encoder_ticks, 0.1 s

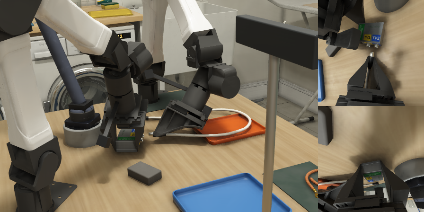R joints 72 -5 134 31 79 -29, 132 -39 815, -8 37 -93, -97 -23 0, 49. L joints 39 14 125 39 52 47, 187 30 827, -36 -50 -78, -22 86 -45, 13. Camera 517 -838 1254, -32 87 -36, 94 33 -5
2866,1995,3573,2406,2944,1716,49,2490,2208,3469,2486,2636,2583,13

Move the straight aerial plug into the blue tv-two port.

2866,1994,3573,2405,2945,1716,39,2498,2208,3474,2494,2649,2587,3
